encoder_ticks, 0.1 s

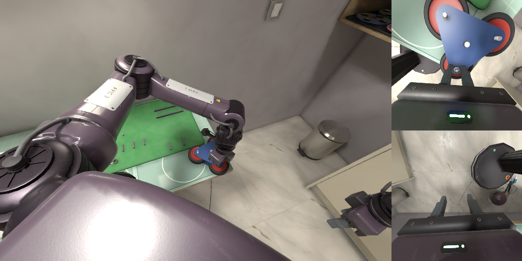R joints 119 69 -126 126 -77 3 89, 371 -290 974, 0 1 -100, -82 57 0, 50. L joints 81 29 -105 102 -72 -12 58, 413 89 855, 0 0 -100, 97 -25 0, 21. Torso joints 774. Base. Head 30 54. Camera 118 35 1475, 51 30 -81, 50 -87 0
3400,2839,612,3484,1176,2079,3058,50,2971,2376,852,3206,1225,1914,2705,21,774,0,0,2048,2390,2663

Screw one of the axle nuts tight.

3399,2838,612,3483,1177,2078,3058,50,2969,2373,853,3202,1223,1914,3028,21,774,0,0,2048,2389,2662
